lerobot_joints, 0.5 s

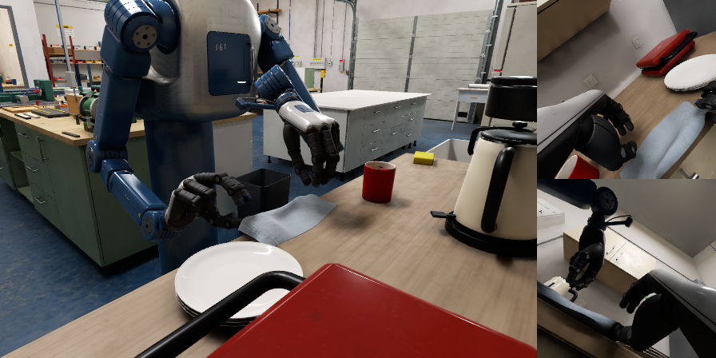R joints -34 3 9 115 -8 43 19, 505 -294 46, 99 10 -8, 8 0 100, 36, tips 21 38 177, 33 96 178, 9 95 178, -14 58 93, -30 55 84. L joints 33 11 -62 125 -7 -97 50, 578 -122 92, 27 -6 -96, -93 25 -28, 23, tips 22 -47 174, 33 -91 177, 9 -92 176, -14 -57 91, -30 -56 83. Torso joints 451. Camera 989 -747 344, -62 71 -32, 75 66 0
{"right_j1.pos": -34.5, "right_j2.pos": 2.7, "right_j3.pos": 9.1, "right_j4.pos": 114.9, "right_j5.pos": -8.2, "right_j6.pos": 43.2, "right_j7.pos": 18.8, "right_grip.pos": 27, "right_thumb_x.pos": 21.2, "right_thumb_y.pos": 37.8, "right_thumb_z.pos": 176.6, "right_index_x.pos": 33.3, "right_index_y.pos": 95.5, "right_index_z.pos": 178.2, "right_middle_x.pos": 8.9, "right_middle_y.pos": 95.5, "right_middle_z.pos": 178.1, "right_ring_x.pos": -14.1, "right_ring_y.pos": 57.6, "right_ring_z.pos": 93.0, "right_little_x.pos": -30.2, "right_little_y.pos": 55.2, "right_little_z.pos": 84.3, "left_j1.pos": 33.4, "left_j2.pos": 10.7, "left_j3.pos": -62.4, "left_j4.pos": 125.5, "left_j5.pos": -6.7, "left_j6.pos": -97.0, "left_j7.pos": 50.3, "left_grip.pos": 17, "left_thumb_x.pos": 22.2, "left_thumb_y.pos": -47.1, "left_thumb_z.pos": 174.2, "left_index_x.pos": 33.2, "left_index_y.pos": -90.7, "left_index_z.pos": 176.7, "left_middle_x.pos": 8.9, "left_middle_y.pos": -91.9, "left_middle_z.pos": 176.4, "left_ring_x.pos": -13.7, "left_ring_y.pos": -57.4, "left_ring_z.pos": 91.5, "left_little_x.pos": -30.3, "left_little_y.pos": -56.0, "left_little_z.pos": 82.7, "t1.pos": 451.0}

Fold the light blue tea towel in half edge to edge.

{"right_j1.pos": -37.3, "right_j2.pos": 3.7, "right_j3.pos": 8.1, "right_j4.pos": 116.1, "right_j5.pos": -5.1, "right_j6.pos": 44.4, "right_j7.pos": 15.2, "right_grip.pos": 27, "right_thumb_x.pos": 20.9, "right_thumb_y.pos": 37.2, "right_thumb_z.pos": 176.8, "right_index_x.pos": 33.9, "right_index_y.pos": 95.2, "right_index_z.pos": 178.6, "right_middle_x.pos": 9.0, "right_middle_y.pos": 96.0, "right_middle_z.pos": 178.2, "right_ring_x.pos": -14.2, "right_ring_y.pos": 57.1, "right_ring_z.pos": 94.1, "right_little_x.pos": -29.7, "right_little_y.pos": 55.3, "right_little_z.pos": 84.3, "left_j1.pos": 34.7, "left_j2.pos": 9.7, "left_j3.pos": -61.0, "left_j4.pos": 123.2, "left_j5.pos": -1.2, "left_j6.pos": -94.8, "left_j7.pos": 47.8, "left_grip.pos": 26, "left_thumb_x.pos": 21.7, "left_thumb_y.pos": -37.9, "left_thumb_z.pos": 177.0, "left_index_x.pos": 33.6, "left_index_y.pos": -94.9, "left_index_z.pos": 178.5, "left_middle_x.pos": 8.9, "left_middle_y.pos": -95.3, "left_middle_z.pos": 178.4, "left_ring_x.pos": -13.7, "left_ring_y.pos": -56.7, "left_ring_z.pos": 94.2, "left_little_x.pos": -30.2, "left_little_y.pos": -55.5, "left_little_z.pos": 85.0, "t1.pos": 451.0}
